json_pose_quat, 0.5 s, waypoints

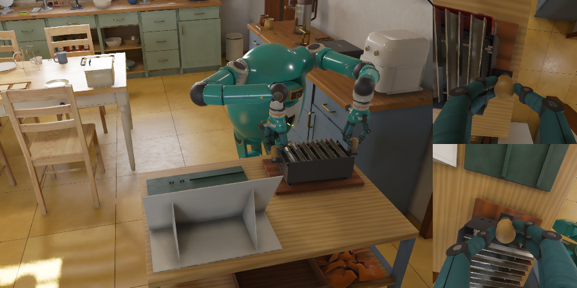R 445 -297 154, 0 0 -100, -100 -1 0, 24, tips 0 -22 146, 12 20 147, -12 20 147. L 560 8 153, 0 0 -100, 23 97 0, 24, tips 0 21 145, 12 -19 147, -12 -19 147. Base. Camera 1475 -1102 940, -76 40 -51, 48 88 -3
{"right": {"position": [0.445, -0.297, 0.154], "rotation": [0.001, 0.710, -0.704, 0.001], "gripper": 0.024, "thumb": [0.000, -0.022, 0.146], "index": [0.012, 0.020, 0.147], "middle": [-0.012, 0.020, 0.147]}, "left": {"position": [0.560, 0.008, 0.153], "rotation": [0.002, 0.117, 0.993, -0.002], "gripper": 0.024, "thumb": [0.000, 0.021, 0.145], "index": [0.012, -0.019, 0.147], "middle": [-0.012, -0.019, 0.147]}, "base": [0.000, 0.000, 0.000]}

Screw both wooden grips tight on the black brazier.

{"right": {"position": [0.444, -0.298, 0.153], "rotation": [0.001, 0.323, -0.946, 0.000], "gripper": 0.008, "thumb": [0.000, -0.009, 0.141], "index": [0.012, 0.011, 0.144], "middle": [-0.012, 0.009, 0.143]}, "left": {"position": [0.561, 0.007, 0.152], "rotation": [0.000, 0.549, 0.836, -0.003], "gripper": 0.008, "thumb": [0.000, 0.007, 0.140], "index": [0.012, -0.009, 0.143], "middle": [-0.012, -0.008, 0.143]}, "base": [0.000, 0.000, -0.001]}
